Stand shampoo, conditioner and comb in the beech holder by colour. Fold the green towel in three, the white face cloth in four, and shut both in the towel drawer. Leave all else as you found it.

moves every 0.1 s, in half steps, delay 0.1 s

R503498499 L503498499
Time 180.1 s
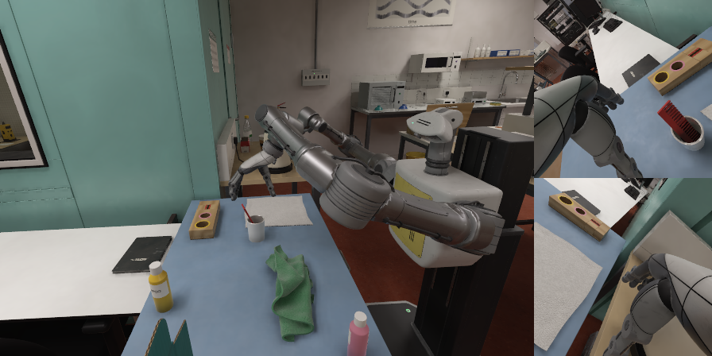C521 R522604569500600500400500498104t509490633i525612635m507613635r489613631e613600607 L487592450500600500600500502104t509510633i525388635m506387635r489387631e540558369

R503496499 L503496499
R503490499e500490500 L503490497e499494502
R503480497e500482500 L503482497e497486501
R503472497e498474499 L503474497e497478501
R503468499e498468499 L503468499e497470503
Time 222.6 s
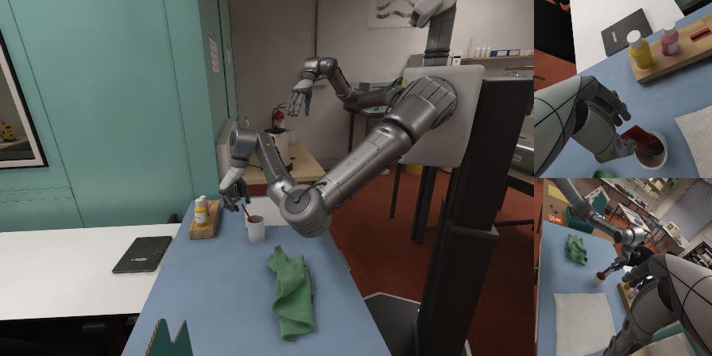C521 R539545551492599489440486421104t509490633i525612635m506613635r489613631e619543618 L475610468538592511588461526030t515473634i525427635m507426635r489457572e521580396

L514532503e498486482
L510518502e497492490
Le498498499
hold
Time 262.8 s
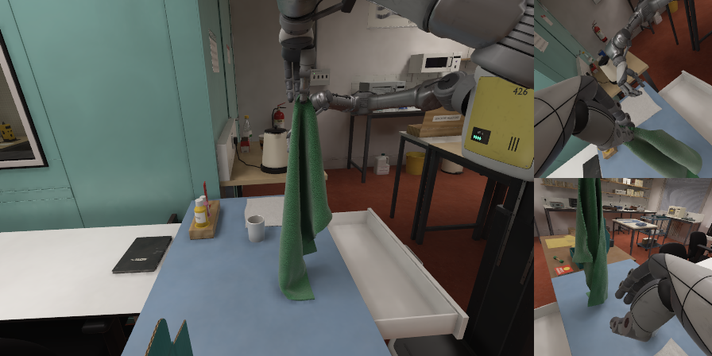C521 R535572482524585454426485434029t515528634i525573635m507574635r489574631e612541573 L521516415500600501495501400000t517458635i525446635m506446636r489449632e583496343

Lt505464482
Lt505464482
Lt505464482
Lt505464482
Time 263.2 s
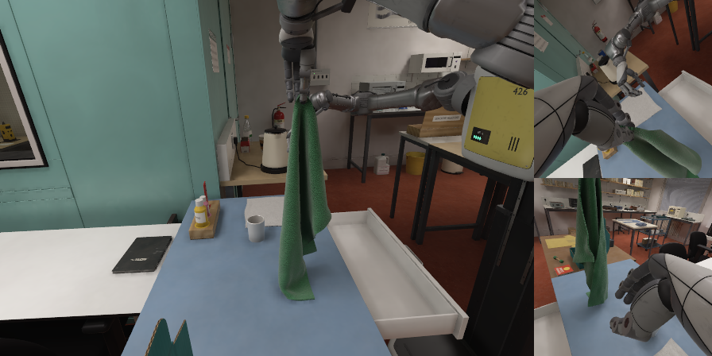C521 R535572482524585454426485434029t515528634i525573635m507574635r489574631e612541573 L521516415500600501495501400000t517458635i525446635m506446636r489449632e583496343

Lt505464482
Lt505464482
Lt505464482
Lt505464482
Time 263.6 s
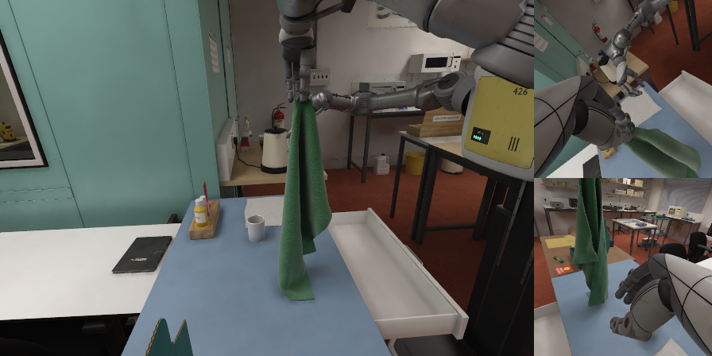C521 R535572482524585454426485434029t515528634i525573635m507574635r489574631e612541573 L521516415500600501495501400000t517458635i525446635m506446636r489449632e583496343

Lt505464482
Lt505464482
Lt505464482
Lt505464482
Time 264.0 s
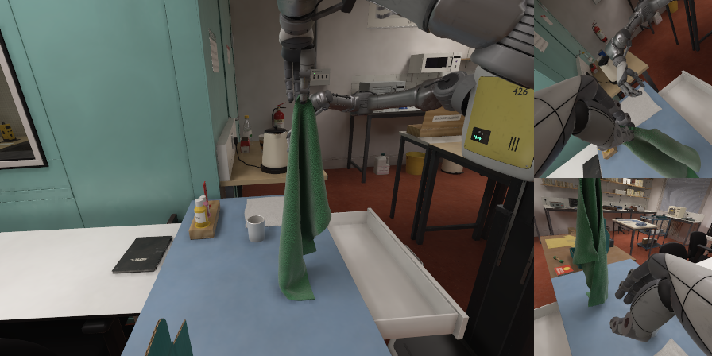C521 R535572482524585454426485434029t515528634i525573635m507574635r489574631e612541573 L521516415500600501495501400000t517458635i525446635m506446636r489449632e583496343

Lt505464482
Lt505464482
Lt505464482
Lt505464482
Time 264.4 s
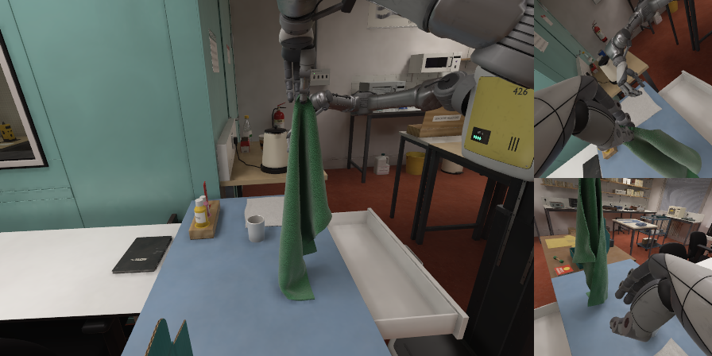C521 R535572482524585454426485434029t515528634i525573635m507574635r489574631e612541573 L521516415500600501495501400000t517458635i525446635m506446636r489449632e583496343

Lt505464482
Lt505464482
R498498482498498495500t500502500i500498500m500498500r500498500 Lt505464482
R487498448493496485500t500504500 Lt505464482
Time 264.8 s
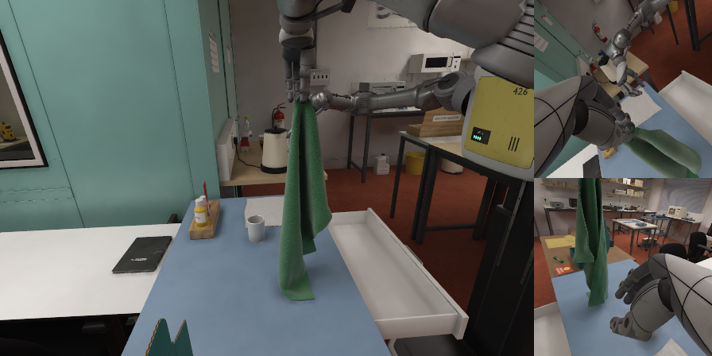C521 R535572482524585453426485434029t515528634i525573635m507574635r489574631e612541573 L521516415500600501495501400000t517458635i525446635m506446636r489449632e583496343

R475498421489496477500t500500501i500499500m500499500r500499500 Lt505464482
R472500411488496474500t500502500i500498500m500499500 Lt505464482
R474500412488496474500t500499500i499500500e431522426 Lt505464482
R477498415488496474500e436518424 Lt505464482
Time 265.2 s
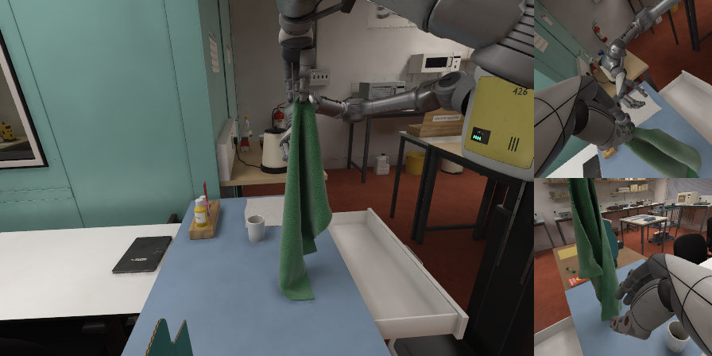C521 R529572465541575448427493432025t515530634i525571635m506572635r489572631e600546562 L520516415500600500495500400000t517458635i525446635m506446636r489449632e583496343

R477496415487496476500i500501500e440520419 Lt505464482
R477500415487496476500e444520414 Lt505464482
R476500415488496474500 Lt505464482
R476500415488496474500 Lt505464482
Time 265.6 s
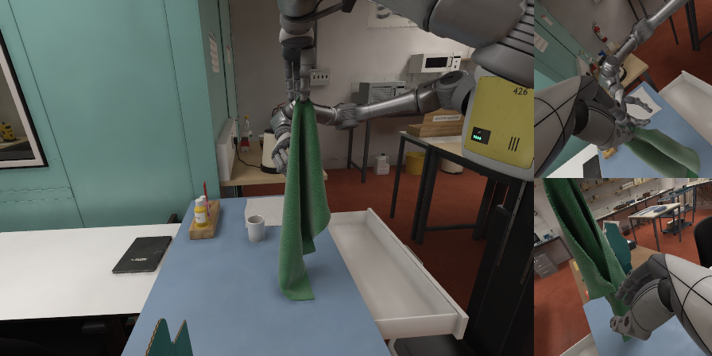C521 R525572448555562443429499430026t515529634i525572635m506571635r489573631e587550545 L521516415500600500495500400000t517458635i525446635m506446636r489449632e583496343

R483500430490496481500 Lt505464482
R493498466 Lt505464482
Lt505464482
Lt505464482
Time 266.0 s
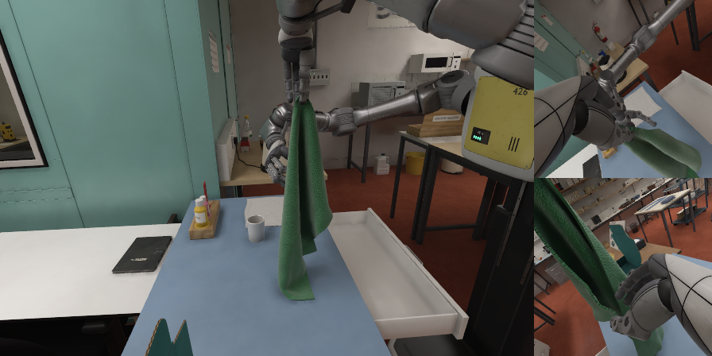C521 R520572434564549442431504428026t515529634i525572635m506571635r489573631e580552530 L520516414500600501495501400000t517458635i525446635m506446636r489449632e583496343

Lt505464482
Lt505464482
R501500498 Lt505464482
R501500498 Lt505464482
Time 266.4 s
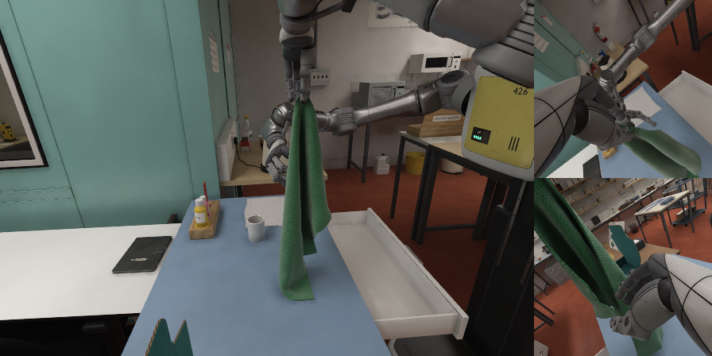C521 R521572435564550441431504428026t515529634i525572635m506571635r489573631e580552531 L521516415500600501495501400000t517458635i525446635m506446636r489449632e583496343

Lt505464482
Lt505464482
Lt505464482
Lt505464482
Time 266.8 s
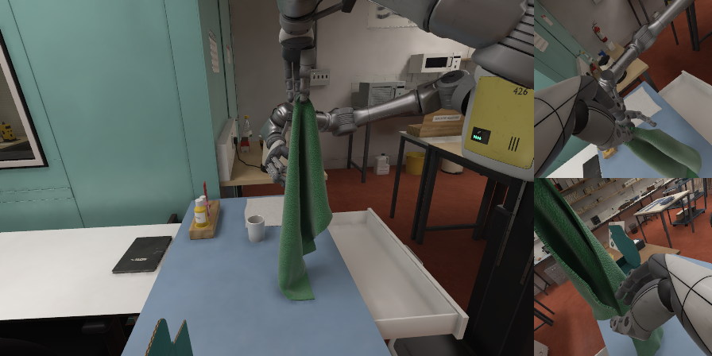C521 R520572435564550441431504428026t515529634i525572635m506571635r489573631e580552531 L521516414500600501495501400000t517458635i525446635m506446636r489449632e583496343

Lt505464482
Lt505464482
Lt505464482
Lt505464482
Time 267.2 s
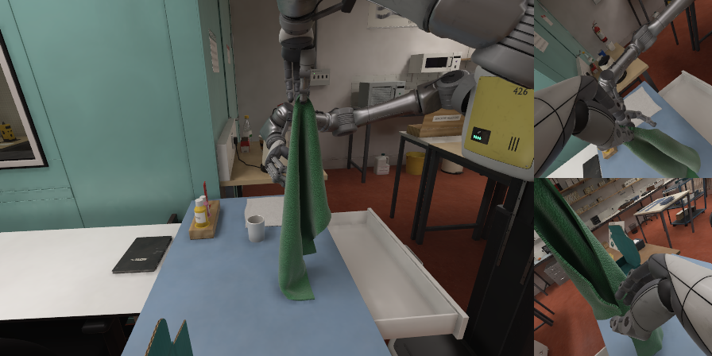C521 R520572435564550441431504428026t515529634i525572635m506571635r489573631e580552531 L521516414500600501495501400000t517458635i525446635m506446636r489449632e583496343

Lt505464482
Lt505464482
Lt505464482
Lt505464482
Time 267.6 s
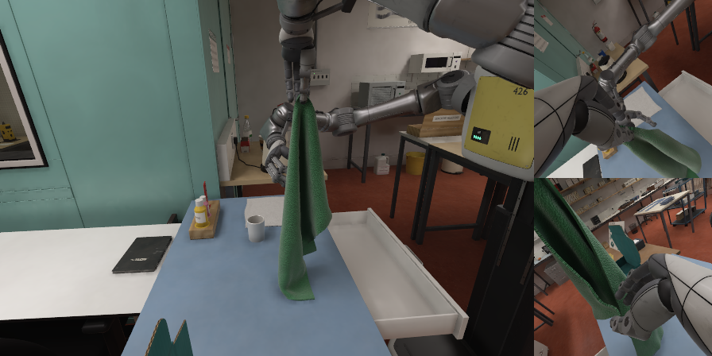C521 R520572435564550441431504428026t515529634i525572635m506571635r489573631e580552531 L521516414500600501495501400000t517458635i525446635m506446636r489449632e583496343

Lt505464482
Lt505464482
Lt505464482
Lt505464482
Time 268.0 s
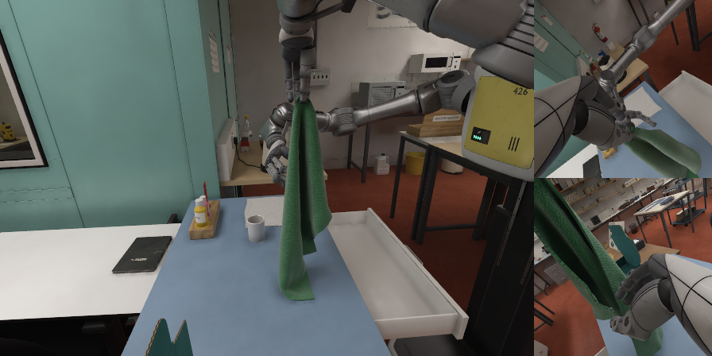C521 R520572435564550441431504428026t515529634i525572635m506571635r489573631e580552531 L521516414500600501495501400000t517458635i525446635m506446636r489449632e583496343

Lt505464482
Lt505464482
R506504496501502498500t500502500i500498500m500499500r500498500 Lt505464482
R518514485503506497500t500505499 Lt505464482
R527522478503506497500t500501500i500499500m500499500r500499500 Lt505464482
R528522476503504497500t500502500i500499500m500499500r500499500 Lt505464482
